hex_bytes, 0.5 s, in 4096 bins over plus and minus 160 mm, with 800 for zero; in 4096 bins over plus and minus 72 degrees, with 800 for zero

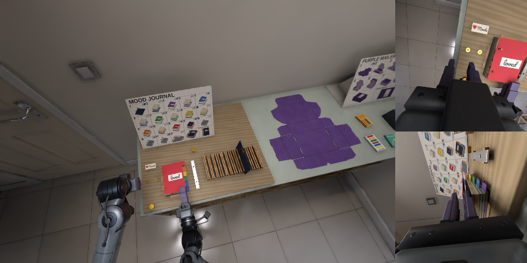R -70 820 119, -22 4 97, 10 100 -2, 13. L -279 743 130, -5 97 25, 98 0 21, 30. Base. Head 0 62. Camera 1689, 0 88 47, 100 0 0

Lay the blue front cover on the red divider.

83B7F471380C8027F0DB6800800800800800800ADD800800800800800
